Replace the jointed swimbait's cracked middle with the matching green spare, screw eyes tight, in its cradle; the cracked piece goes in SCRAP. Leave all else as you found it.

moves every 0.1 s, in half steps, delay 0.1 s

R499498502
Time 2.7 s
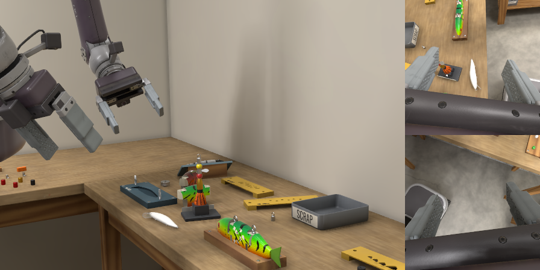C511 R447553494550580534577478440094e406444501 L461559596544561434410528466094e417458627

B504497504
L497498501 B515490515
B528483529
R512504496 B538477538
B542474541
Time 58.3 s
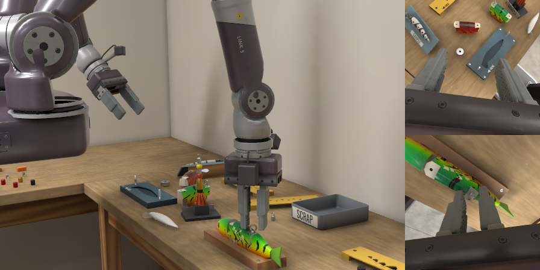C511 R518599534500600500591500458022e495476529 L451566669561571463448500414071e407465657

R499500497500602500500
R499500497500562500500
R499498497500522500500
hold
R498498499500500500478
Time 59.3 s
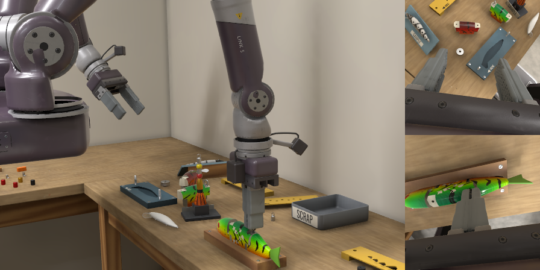C511 R518599534500600500542500409002e495476529 L451566669561571463448500414071e407465657

R499500497500412500500
R499500497500394500500
R499500497500392500500
R499500497503392499500
R499500497502392501500
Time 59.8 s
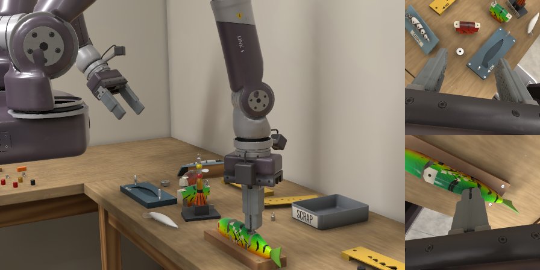C511 R518599534500600499593500464002e495476529 L450566669561571463448500414071e407465657

R499500497500392500500
R501500498500390500500
R501500498500390500500
R499500497502390501500
R499500497502392501500
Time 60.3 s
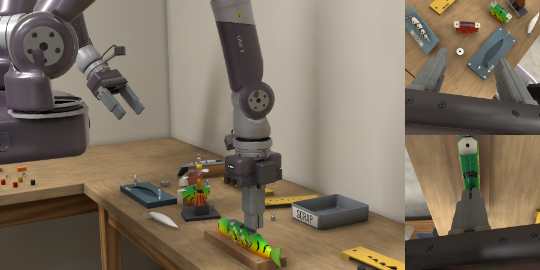C511 R518599534500600500578500563002e495476529 L450566669561571463448500414071e407465657

R499500497500390500500
R498500499501392498500
R500500500501392498500
R501500498500390500500
R501500498500390500500
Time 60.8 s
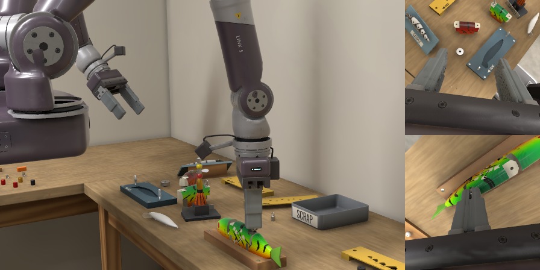C511 R518599534500600500485500599002e495476529 L450566669561571463448500414071e407465657

R499500497500392500500
R498500499500392500500
R500500500501390498500
R498500499503390499500
R498500499500390500500
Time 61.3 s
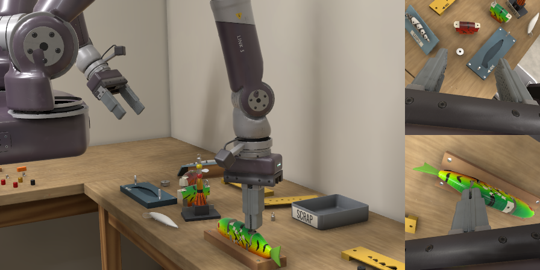C511 R518599534500600500407500537002e495476529 L451566669561571463448500414071e407465657

R499500497500392500500
R498500499500392500500
R498500499500390500500
R499500497500390500500
R499500497502390501500
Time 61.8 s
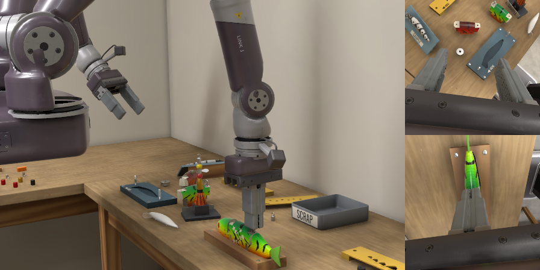C511 R518599534500600500421500438002e495476529 L451566669561571464448500414071e407465657

R499500497500392500500
R499500497501398498500
R498500499501436498500
R499500497500478500500
hold
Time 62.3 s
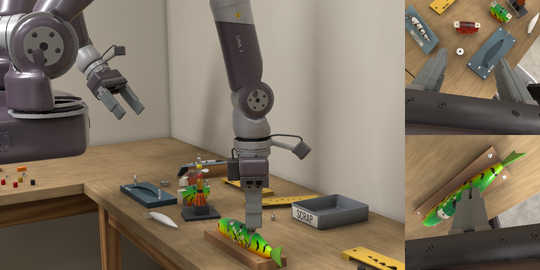C511 R518599534500600500501500400002e495476529 L450566669561571463448500414071e407465657

hold
R499500497500500500520
hold
hold
hold
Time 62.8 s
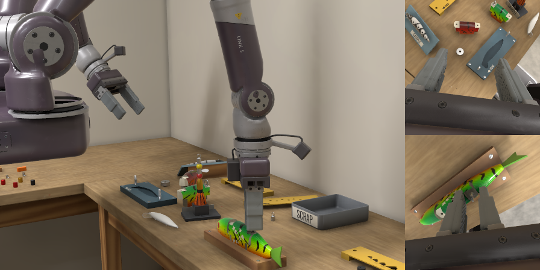C511 R518599534500600500501500400022e495476529 L451566669561571463448500414071e407465657

R498498499500508500500
R498498499500544500500
R498498499500580500500
R499498497500598500500
R499500497500602500500
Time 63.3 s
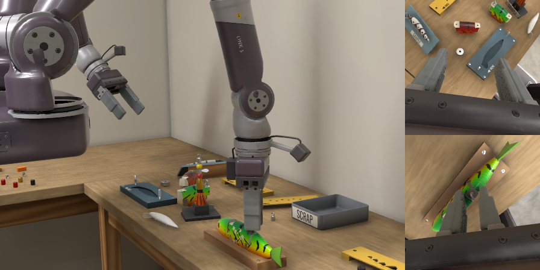C511 R518599534500600500460500408022e495476529 L451566669561571463448500414071e407465657

R499500497500600500500
R499498497500600500500
R498498499500602500500
R498500499500602500500
R499500497500600500500
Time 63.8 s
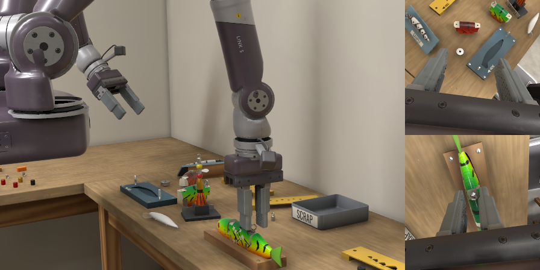C511 R518599534500600500404500472022e495476529 L451566669561571464448500414071e407465657

R501498498500600500500
R499498497500602500500
R498500499500602500500
R498500499500602500500
R499498497500592500500
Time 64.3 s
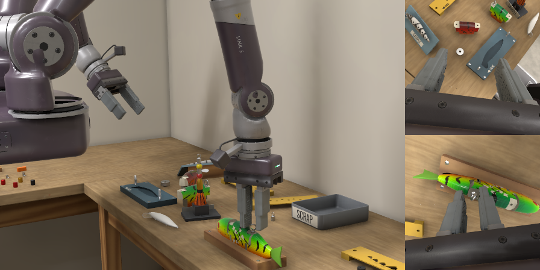C511 R518599534500600500423500564022e495476529 L451566669561571464448500414071e407465657

R499498497500558500500
hold
R498498499500502500500
R498498499500500500478
hold
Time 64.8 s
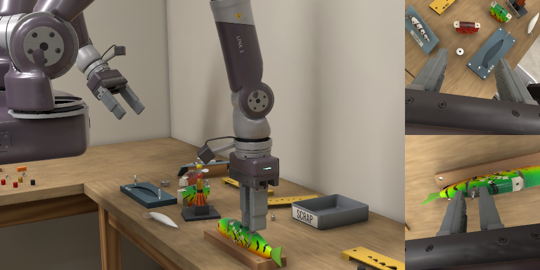C511 R518599534500600500458500591022e495476529 L451566669561571464448500414071e407465657

R499500497
hold
R499500497500492500500
R499500497500456500500
R499500497500418500500
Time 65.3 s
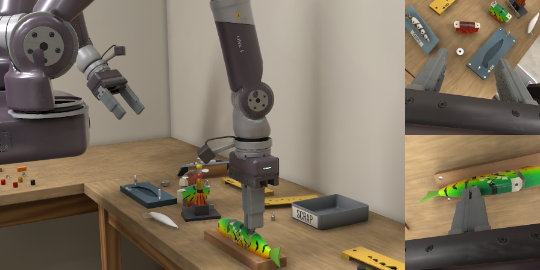C511 R518599534500600500456500590002e495476529 L450566669561571463448500414071e407465657

R499500497500400500500
R499500497500398500500
R499500497500398500500
R501500498500398500500
R501500498500396500500
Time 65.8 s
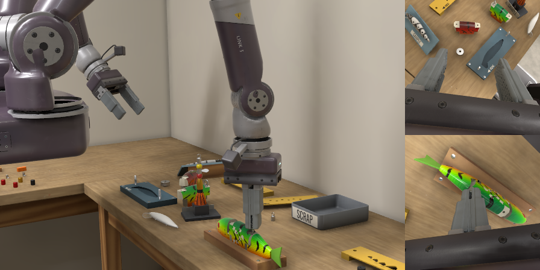C511 R518599534500600500402500522002e495476529 L450566669561571463448500414071e407465657

R499500497503396499500
R499500497503398499500
R499500497500398500500
R501500498500396500500
R501500498501404498500
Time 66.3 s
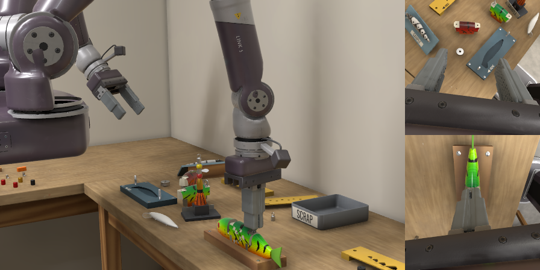C511 R518599534500600500428500431002e495476529 L450566669561571463448500414071e407465657

R499498497501442498500
R499496497500478500500
R499494497
R498492499
hold
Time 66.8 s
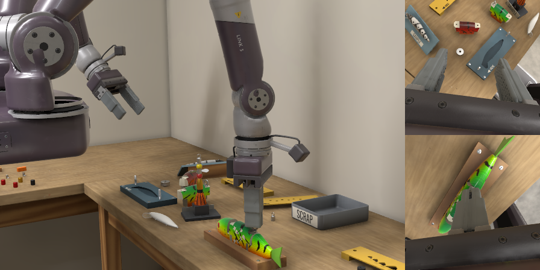C511 R518598534500600500467500406002e494475528 L451566669561571463448500414071e407465657

hold
hold
R501492498
R499484497
R499476497
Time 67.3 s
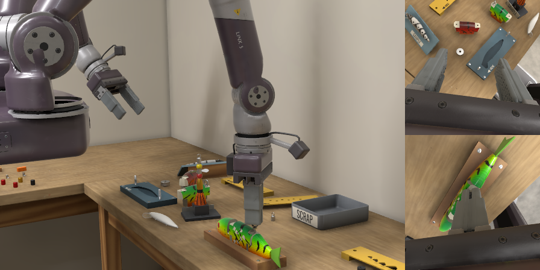C511 R518596534500600500467500406002e493474528 L451566669561571463448500414071e407465657

R499470497
R496470499
R497466501
R494452509500498500500
R489440522500494500500
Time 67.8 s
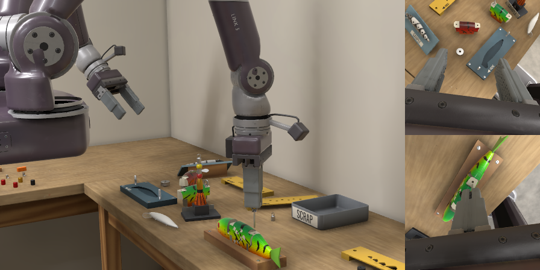C511 R518588534500600500467500406002e490468528 L451566669561571463448500414071e407465657

R476450549500488500500
R460468577500482500500
R448484591501476503500
R437494597501474503500
R427500596502474501500
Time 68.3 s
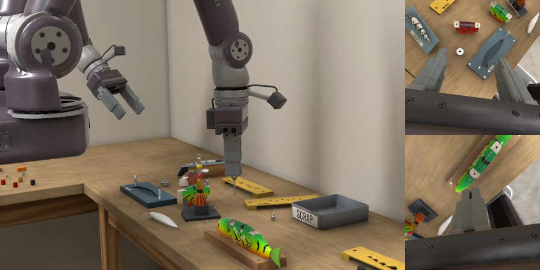C511 R508578552500600499482499402002e480460536 L450566669561571464448500414071e407465657

R416500591502474501500
R410500589504474501500
R406500587504474501500
R413500588501476503500
R424500592501474503500
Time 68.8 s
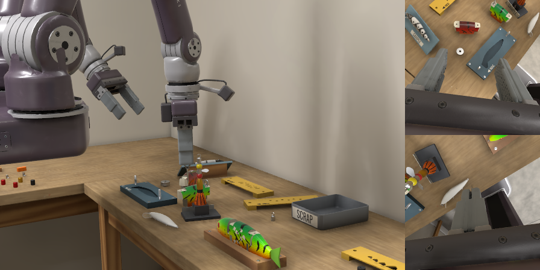C511 R485578578501600499507499400002e466458552 L450566669561571464448500414071e407465657

R446500601503474503500
R471502609504476501500
R507512617502476501500
R536528618502478501500
R541552586502486501500
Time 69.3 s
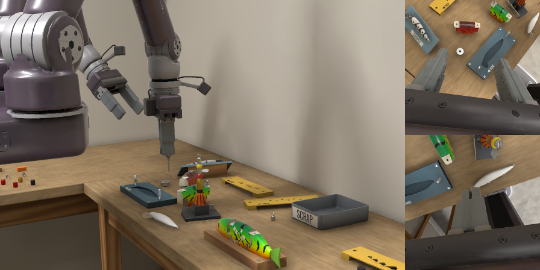C511 R477580608500600499530499404002e458466568 L450566669561571464448500414071e407465657

R532566550503492499500
R516544519
R503516503
hold
hold
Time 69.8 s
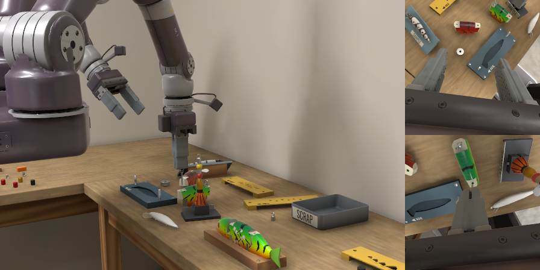C511 R483590618500600500535500406002e463480577 L450566669561571464448500414071e407465657

hold
hold
R501500496
R501498496
R501498498
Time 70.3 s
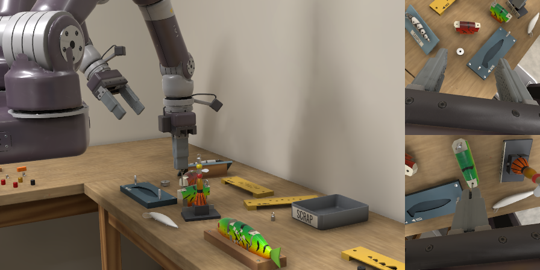C511 R483591618500600500535500406002e463480577 L451566669561571463448500414071e407465657

hold
hold
hold
R498500495500500506500
R498502495497500512500
hold
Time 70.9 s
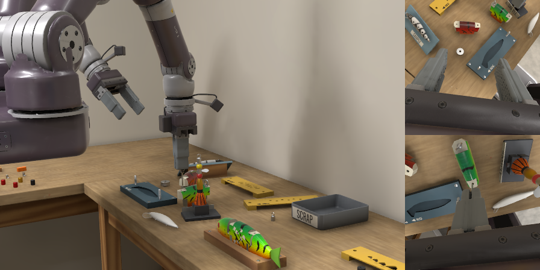C511 R483591618497600499535500406002e465481577 L450566669561571463448500414071e407465657

hold
R498498499
hold
hold
hold
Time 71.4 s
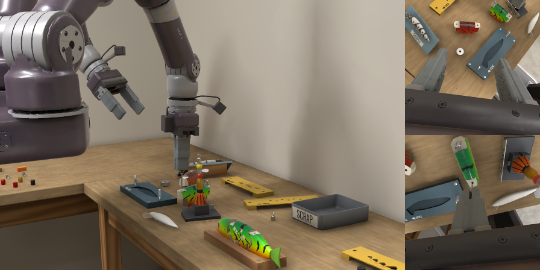C511 R483591618495600498535500406002e465482578 L450566669561571463448500414071e407465657

hold
R498496495
hold
R497498497
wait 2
R499500497
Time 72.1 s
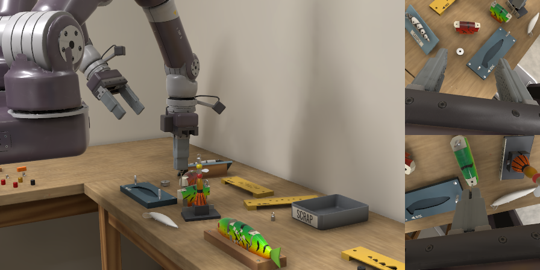C511 R483591618495600498535500406002e465481577 L450566669561571463448500414071e407465657

R499504497
R499508497
R499508497
R499506497
R499506497
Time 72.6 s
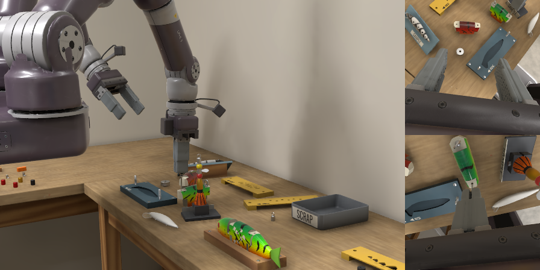C511 R483593618495600498535500406002e465483578 L450566669561571463448500414071e407465657

R499506497
R499504497
R499504497
R499504497
R499502497
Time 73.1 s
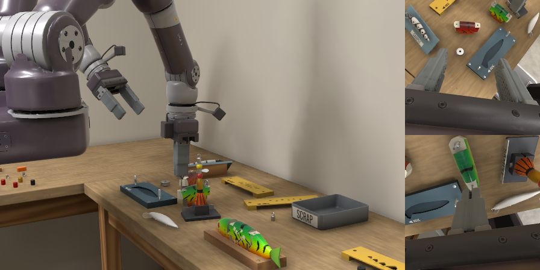C511 R483595618495600498535500406002e465484578 L450566669561571463448500414071e407465657

R499500497
hold
hold
R499506497
R499514497
R499520497
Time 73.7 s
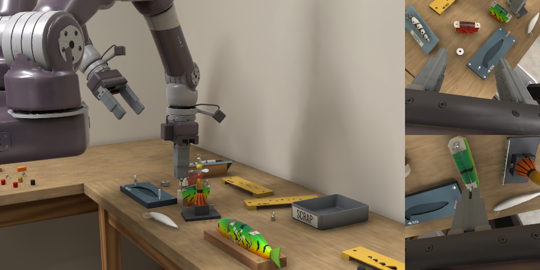C511 R483596618495600498535500406002e465485579 L450566669561571463448500414071e407465657

R499522497
R499516497
R499508497500500500520
hold
R499500497
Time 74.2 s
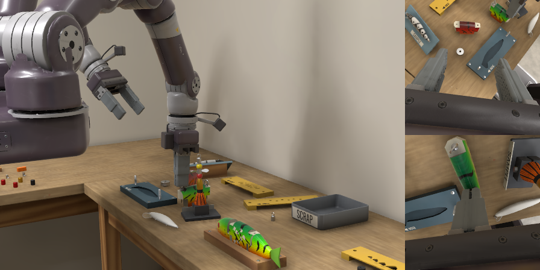C511 R483601618495600498535500406017e466489580 L450566669561571463448500414071e407465657

hold
R499498497
R499490497
R499482497
R499476497
R501468496
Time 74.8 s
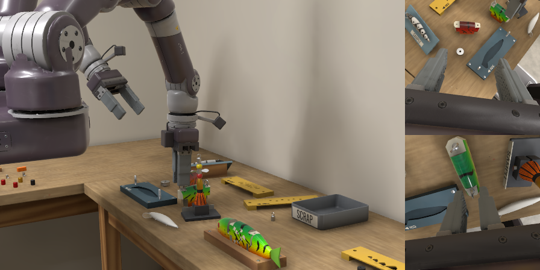C511 R483599618495600498535500406022e466488580 L451566669561571463448500414071e407465657

R512456498502496494500
R527450498505488487505
R562460497510468474500
R597474494516450461509
R613484481521436454500
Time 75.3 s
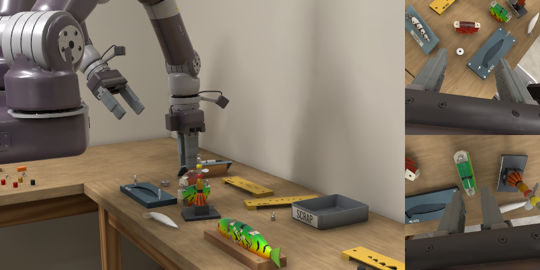C511 R490589618506600503546500411027e465479575 L450566669561571463448500414071e407465657

R609490464522432455504
R574494446521440465500
R539494431517448474500
R517494421513450477504
R498496404515448480500
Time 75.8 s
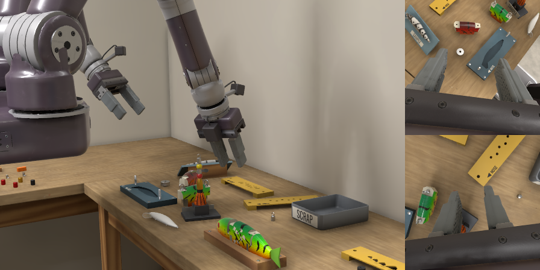C511 R514586607530590533585491449035e471477559 L451566669561571463448500414071e407465657

R481500391514448482504e481514393 Le501500503
R476500384513452488500e491506404
R477502385510458496505e514498422
R484502384508462501500
R492502387508464507504
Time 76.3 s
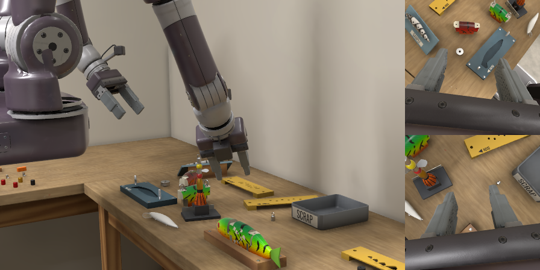C511 R511585575519579558598481494048e471478528 L450566669561571463448500414071e407465658

R503500387509458515500e567512426
R511502388510452519503
R516506392510446523500
R516514407507450525500
R512526438503468519500
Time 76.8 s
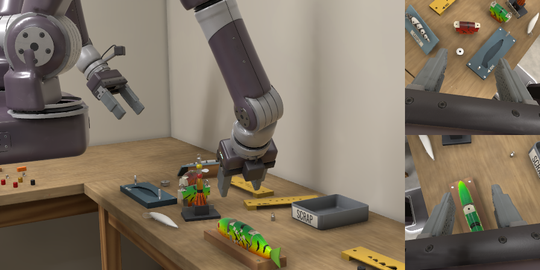C511 R513585548484574566594492532055e487484512 L450566669561571463448500414071e407465658

R506528470500484511500
R499516491
hold
hold
hold
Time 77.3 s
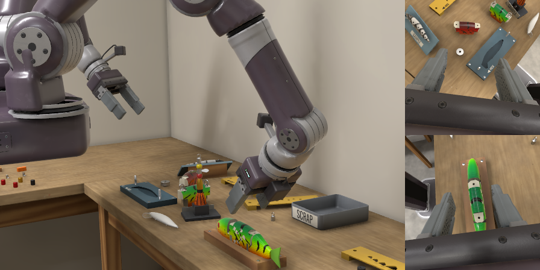C511 R515590539467571563589500546055e495493507 L450566669561571464448500414071e407465658

hold
hold
R499500502
hold
hold
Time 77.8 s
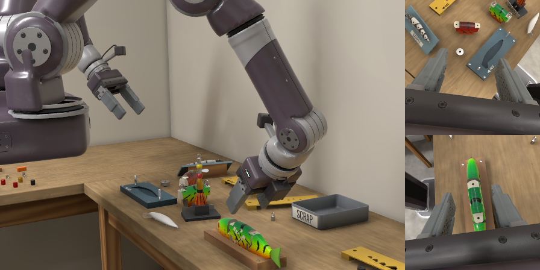C511 R515590540467571563589500546055e495493508 L451566669561571464448500414071e407465658

R497514503500498500497
R495530507500498500493
R494542510
R491550511501498498500
R491546511
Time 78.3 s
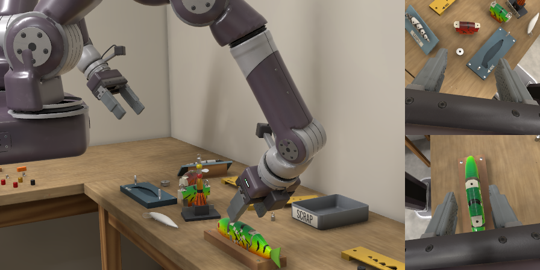C511 R514598542466571562588500548048e497500509 L451566669561571464448500414071e407465658

R494536510
R493524506
R497512501
R498504499
hold
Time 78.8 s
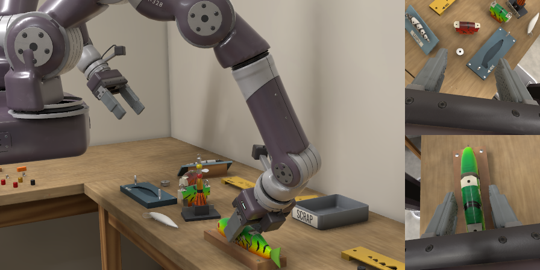C511 R513605544466571562588500548048e498505510 L451566669561571464448500414071e407465658

hold
R499498497500500500460
R499498497500500500460
R498498499500500500464
hold
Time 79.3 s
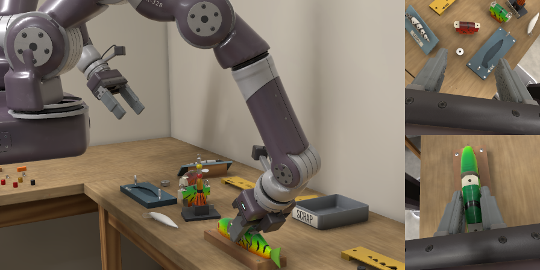C511 R513606544466571562588500548026e498505510 L451566669561571464448500414071e407465658

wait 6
R497498501
R495496502
R497494501
hold
R500496496
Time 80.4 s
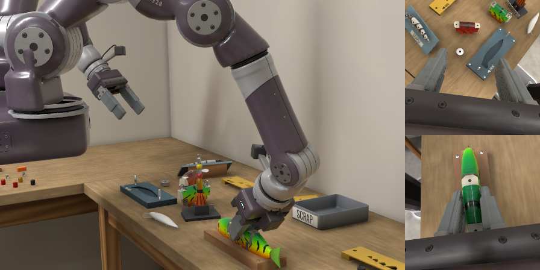C511 R513605544466571562588500548026e498504510 L451566669561571464448500414071e407465658

R501496492
hold
R499496497
R497492501
R497488503
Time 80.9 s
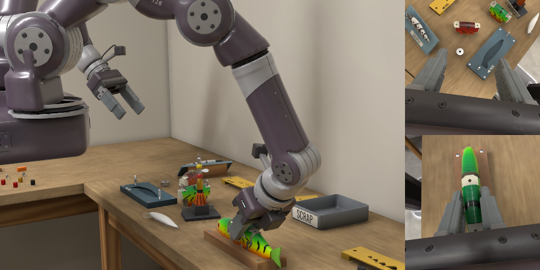C511 R513604543466571562588500548026e498504510 L451566669561571464448500414071e407465658

R497482501
R498476499
R499466497
R498458499
R496454499
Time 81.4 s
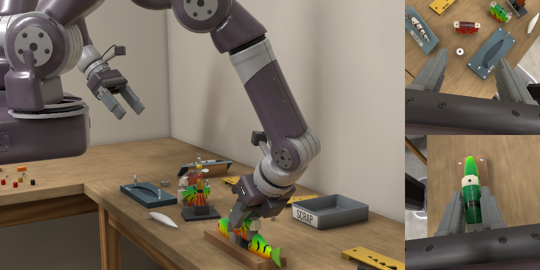C511 R513598544467571562588500548026e497499510 L451566669561571464448500414071e407465658

R498454499
R506456507502504501500
R519462518502510501500
R543472539499520502500
R566482561500532500500
